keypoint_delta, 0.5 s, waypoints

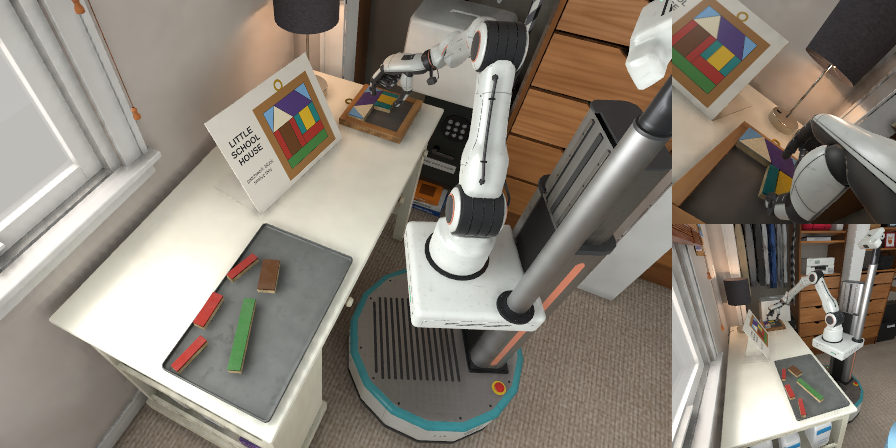R 196 912 1272, -21 97 10, -88 -24 41, 42, tips 21 23 176, 21 110 178, 9 62 105, -14 57 94, -30 56 85. Base. Camera 1760, 2 79 61, 100 -3 0

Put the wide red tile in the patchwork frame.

R379470362564489440547523502t500484500i500515500m500500499r500500500l500500500 B500500500
